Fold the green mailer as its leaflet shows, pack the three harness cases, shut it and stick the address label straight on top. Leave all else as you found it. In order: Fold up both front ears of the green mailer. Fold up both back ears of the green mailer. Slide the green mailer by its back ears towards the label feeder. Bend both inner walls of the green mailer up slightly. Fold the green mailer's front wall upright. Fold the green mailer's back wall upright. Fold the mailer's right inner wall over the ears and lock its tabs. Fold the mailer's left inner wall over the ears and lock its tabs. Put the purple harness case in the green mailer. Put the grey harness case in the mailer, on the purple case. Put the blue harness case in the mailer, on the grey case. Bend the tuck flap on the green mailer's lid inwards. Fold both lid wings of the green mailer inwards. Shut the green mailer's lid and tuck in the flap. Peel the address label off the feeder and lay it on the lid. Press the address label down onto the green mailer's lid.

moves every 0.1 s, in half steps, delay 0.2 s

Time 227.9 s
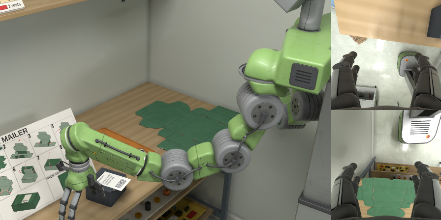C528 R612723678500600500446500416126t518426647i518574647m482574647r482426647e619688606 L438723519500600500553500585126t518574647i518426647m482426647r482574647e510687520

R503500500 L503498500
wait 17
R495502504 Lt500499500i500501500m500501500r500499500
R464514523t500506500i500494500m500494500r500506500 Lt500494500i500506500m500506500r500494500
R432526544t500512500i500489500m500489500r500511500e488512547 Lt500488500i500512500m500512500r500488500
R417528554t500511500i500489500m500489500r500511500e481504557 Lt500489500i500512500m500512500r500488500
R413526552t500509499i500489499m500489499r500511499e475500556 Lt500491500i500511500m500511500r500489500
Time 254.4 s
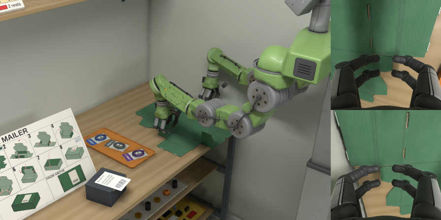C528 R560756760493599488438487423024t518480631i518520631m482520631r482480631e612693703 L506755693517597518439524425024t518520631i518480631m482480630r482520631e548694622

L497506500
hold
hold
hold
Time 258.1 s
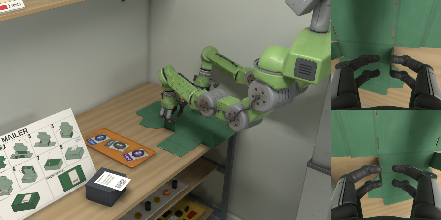C528 R545748748482597485440477424019t518485628i518520631m482520631r482484629e608690700 L514748709511597522439524425019t518515628i518480631m482480630r482517629e550688631

R481546467 L525548523t500508506
R479532473t500497501r500499500 L521532527t500504502r500500499
R485528475r500501499 L519530518
R491526481 L515526511t500501499r500498499
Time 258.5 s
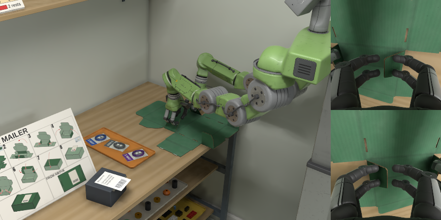C528 R541756742483597483440476424026t518478633i518520631m482520631r482479632e606693697 L519756716512597521439524425026t518522633i518480631m482480630r482522632e551687635

R494524486t500501499r500501499 L510526504t500499499
R495524490 L506522503t500498499
R497510494t500502499 L503508500t500498499
R500494494 L503492497
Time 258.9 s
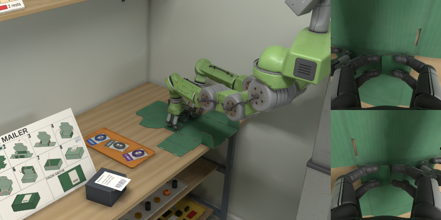C528 R539762739482597483440476424026t518478632i518520631m482519631r482480631e605696695 L522762718512597521439524425026t518522632i518480631m482481630r482520631e552686639

R504472501 L500472492t500499500
R510452509 L492450485
R524438524t500501500 L480438468
R534438537t500501499 L471438455t500499500e490506472
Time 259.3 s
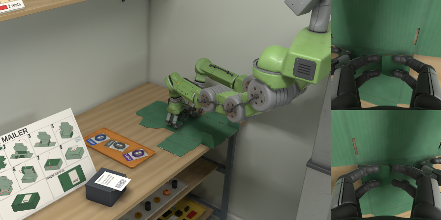C528 R539759740482597483440476424025t518479631i518520631m482520631r482480631e605696695 L521759718512597522439524425024t518521631i518480631m482480630r482520631e552686638

R533454538 L468454455e486508477
R527472533 L471474460
R521488522 L479488473
R513492512 L488492484
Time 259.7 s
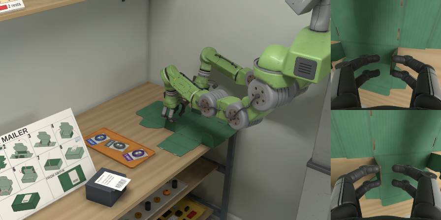C528 R545748747482597484440476424024t518480630i518520631m482520631r482480631e608690699 L515748710512597522439524425024t518520631i518480631m482480630r482520631e551688632

R506494505 L494494489
hold
hold
R501498496
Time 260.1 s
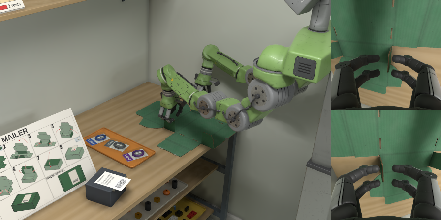C528 R548747750482597483440476424024t518480630i518520631m482520631r482480631e609689701 L513747707512597522439524425023t518520631i518480631m482480630r482520631e550689629

hold
hold
L501498496
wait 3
R496516502508500497500 L494516500493500507500
R492534506518500492500 L490534505487500515500
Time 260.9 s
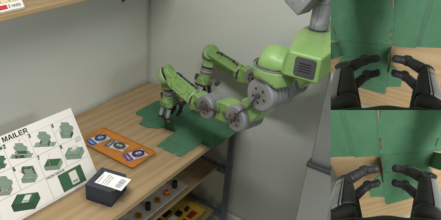C528 R548747750482597484440476424024t518480630i518520631m482520631r482480631e609689701 L513747707512597521439524425023t518520631i518480631m482480630r482520631e550689629

R489540509521502489500 L488540508485500516500
R492536509519502491500 L489538506485500516500
R494520503514500494500 L493522502492500512500
R500506497
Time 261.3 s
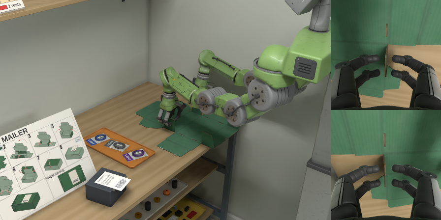C528 R546754753488599495438488422024t518480630i518520631m482520631r482480631e606692699 L510754708503599512437511423023t518520631i518480631m482480630r482520631e550687634

hold
hold
R501498499
hold
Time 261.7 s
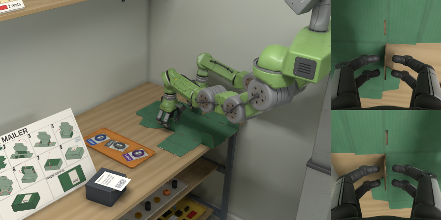C528 R546756753490599499438493422024t518480630i518520631m482520631r482480631e606693698 L509756708499599510437507423023t518520631i518480631m482480630r482520631e550686636

Rt500504501i500495500m500495500r500505500 Lt500495500i500505500m500505500r500495500
hold
Rt500504500i500495500m500495500r500505500 Li500505500r500495500
Rt500503500i500495500m500495500r500505500 Lt500497500i500505500m500505500r500495500
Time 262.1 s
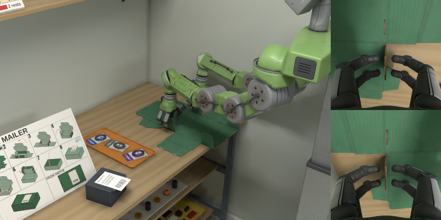C528 R546756753490599499438493422020t518482631i518518631m482518631r482482631e606693698 L509756708499600510437507423019t518517631i518482631m482482630r482518631e550686636

Rt500503500i500495500m500495500r500505500 Lt500497500i500505500m500505500r500495500
Rt500503500i500495500m500495500r500505500 Li500505500m500505500r500495500
Rt500504500i500495500m500495500r500505500 Lt500497500i500505500m500505500r500495500
Rt500504500i500495500m500495500r500505500 Lt500496500i500505500m500505500r500495500
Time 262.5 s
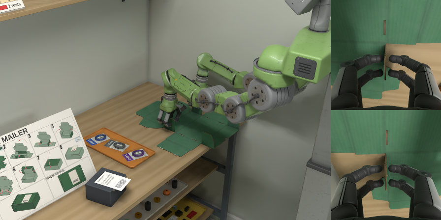C528 R546756753490599499438493422010t518486631i518512631m482512631r482488631e606693698 L509756708499599510437507423009t518513631i518488631m482488630r482512631e550686636

Rt500504500i500495500m500495500r500505500 Lt500496500i500505500m500505500r500495500
Rt500504500i500499500m500495500r500501500 Lt500496500i500501500m500505500r500499500
R506498484t500504499i500500499m500500499r500500499e503516494 L509498484t500495500m500499500r500500499
R517498464t500503498i500493496m500494496r500507496 L519498461t500493495i500512492m500511493r500487492
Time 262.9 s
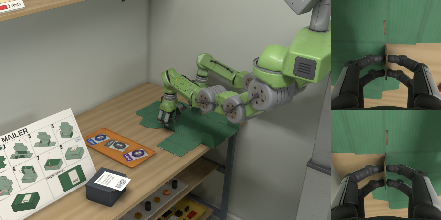C528 R546756753490599499438493422001t518491631i518508632m482508631r482491632e606693698 L509756708499599510437507423001t518509631i518492632m482492631r482508632e550686636

R519498447t500510492i500481487m500482487r500519487 L522498447500498500500t500487489i500523482m500522483r500477482
R514498440t500516486i500473478m500473477r500527478 L514498440t500483483i500530473m500529474r500471474
R502498442t500518485i500471475m500471475r500529475 L501498439t500483485i500529475r500472476
R486498444 L486500441m500528475
